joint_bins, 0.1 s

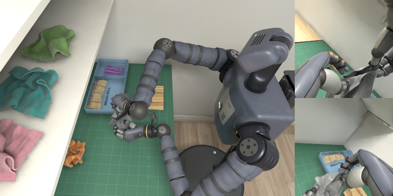R joints 106 0 -108 81 65 -108 127, 596 -28 1036, 22 -22 -95, 59 -75 31, 0, tips 15 43 123, 23 55 125, 6 54 124, -10 43 56, -22 42 51. L joints 39 25 -67 112 -26 -73 153, 589 9 965, 72 -64 -26, -67 -74 0, 21, tips 15 -29 125, 23 -65 125, 6 -65 126, -10 -41 66, -21 -39 60. Torso joints 676. Base. Camera 427 546 1840, 3 -63 -78, -100 -5 0

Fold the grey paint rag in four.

128 128 128 128 128 128 128 0 128 128 128 128 128 128 128 128 128 128 128 128 128 128 128 128 128 128 128 128 128 128 55 128 128 128 128 128 128 128 128 128 128 128 128 128 128 128 128 128 128 128
